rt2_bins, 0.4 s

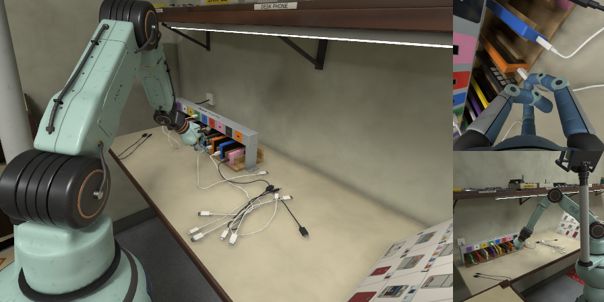R 494 369 54, 65 4 -76, -76 -3 -65, 13, tips 0 29 103, 6 4 144, -6 4 143. Base. Camera -15 -441 536, 54 70 -46, 80 -60 1

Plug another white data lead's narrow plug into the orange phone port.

0 125 128 128 128 128 128 233 128 128 128 128 129 129 128 129 129 128 128 128
